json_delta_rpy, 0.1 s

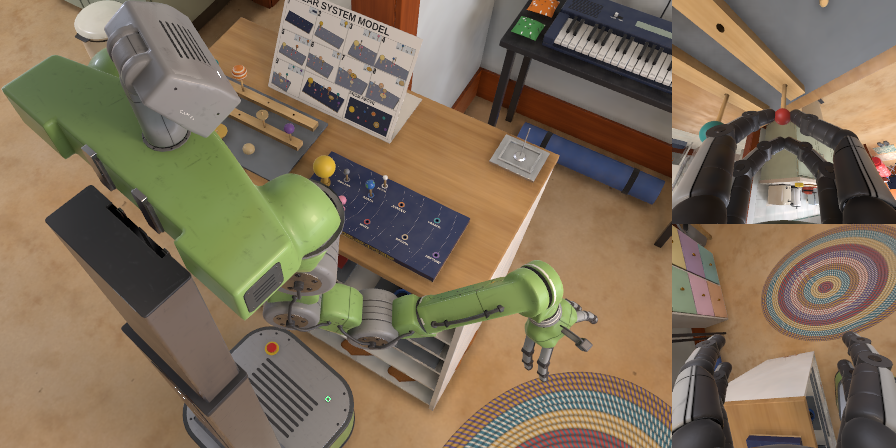R 378 -573 1076, 26 -33 -91, -96 6 -29, 126, tips 18 -74 147, 18 74 147, -18 74 147, -18 -74 147. L 442 667 940, 29 45 -85, -84 55 0, 13, tips 18 13 146, 18 -17 146, -18 -4 146, -18 6 146. Base. Camera -215 -575 2260, 36 37 -85, 67 -74 -3

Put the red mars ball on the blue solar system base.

{"left": {"position": {"x": 1.4, "y": -0.7, "z": 6.1}, "rotation": {"roll": 0.0, "pitch": 0.0, "yaw": -0.3}, "grip": 0.00}}
